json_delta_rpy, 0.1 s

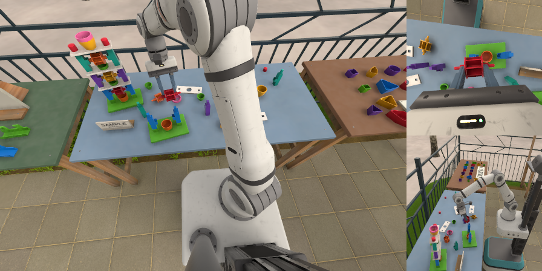R 480 255 234, -32 -9 -94, -24 97 0, 39. Base. Camera -11 145 704, 49 -4 -87, -8 -100 0

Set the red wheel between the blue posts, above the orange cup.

{"arm": {"position": {"x": -8.9, "y": 11.7, "z": -11.9}, "rotation": {"roll": -0.3, "pitch": 0.7, "yaw": -0.2}, "grip": 0.28}}
